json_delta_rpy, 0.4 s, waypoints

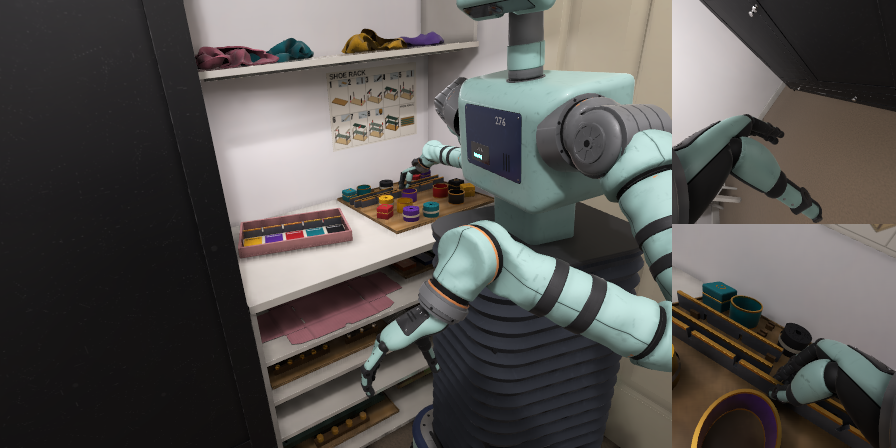R -21 -751 31, 36 9 -93, 23 -97 0, 2, tips 12 32 106, 17 46 106, 4 46 106. L 416 309 163, 0 0 -100, -100 0 0, 81, tips 13 10 103, 18 -89 104, 3 -90 105. Base. Camera 575 722 590, -19 -90 -40, -97 24 -9

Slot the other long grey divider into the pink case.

{"right": {"position": {"x": 0.2, "y": -0.3, "z": 20.5}, "rotation": {"roll": 0.0, "pitch": 0.1, "yaw": -0.1}, "grip": 0.00, "thumb": {"thumb_x": 1.1, "thumb_y": 14.6, "thumb_z": -5.4}, "index": {"index_x": 0.0, "index_y": -5.6, "index_z": -2.9}, "middle": {"middle_x": 0.0, "middle_y": -4.8, "middle_z": -2.9}}}
